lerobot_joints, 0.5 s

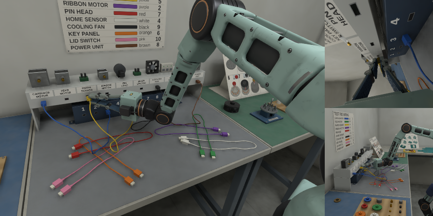R joints 20 70 6 89 -56 -73 104, 748 22 920, 82 57 0, 0 0 -100, 11. Torso joints 371. Base. Camera 86 258 1263, 66 -58 -49, -63 -77 6
{"j1.pos": 20.5, "j2.pos": 70.5, "j3.pos": 6.4, "j4.pos": 89.1, "j5.pos": -56.1, "j6.pos": -73.0, "j7.pos": 103.5, "grip.pos": 8, "t1.pos": 371.5, "forward.pos": 0.0, "left.pos": 0.0, "turn_left.pos": 0.0}

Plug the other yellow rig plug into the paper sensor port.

{"j1.pos": 20.2, "j2.pos": 71.2, "j3.pos": 6.6, "j4.pos": 87.3, "j5.pos": -55.6, "j6.pos": -72.1, "j7.pos": 104.0, "grip.pos": 0, "t1.pos": 371.5, "forward.pos": -0.1, "left.pos": 0.0, "turn_left.pos": 0.0}
